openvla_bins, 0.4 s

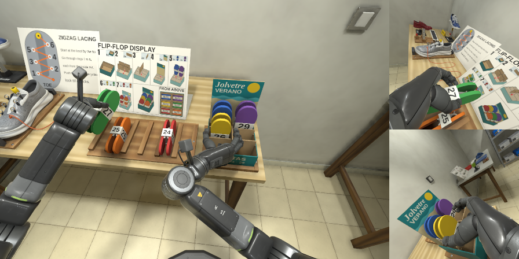R 84 10 586, 11 -59 80, 99 7 -9, 75, tips 15 2 125, 24 92 126, 6 92 125, -10 40 66, -21 39 59. L -334 -90 647, 24 -14 96, 96 15 -21, 33, tips 14 -23 124, 24 -71 125, 6 -71 125, -10 -42 56, -22 -42 51. Base. Head 0 48. Camera 1463, 0 -67 -74

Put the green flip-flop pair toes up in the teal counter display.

116 94 101 119 85 117 226 128 126 128 128 130 128 128 129 128 128 128 128 128 128 128 186 123 111 166 165 138 49 129 128 128 128 128 128 128 128 128 128 128 128 128 128 128 128 128 128 128 128
